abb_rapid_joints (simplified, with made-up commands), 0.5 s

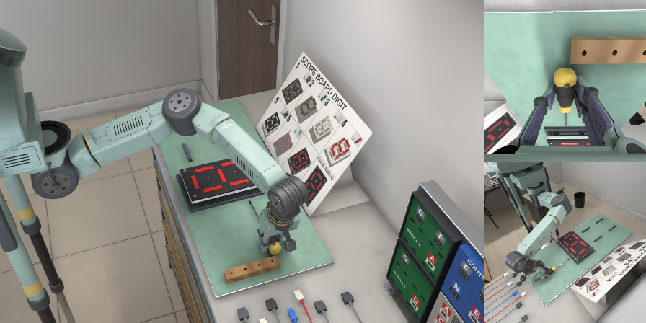R joints -3 108 101 78 76 100 19, 713 -277 38, 0 30 -95, -100 2 0, 33. Torso joints 619. Base. Camera 333 -1082 1115, 26 69 -67, 94 -34 0
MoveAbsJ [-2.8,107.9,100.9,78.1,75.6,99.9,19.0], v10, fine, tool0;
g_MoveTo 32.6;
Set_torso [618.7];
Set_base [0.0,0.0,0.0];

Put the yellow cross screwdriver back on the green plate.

g_MoveTo 46.8;
Set_base [0.0,-0.1,0.0];
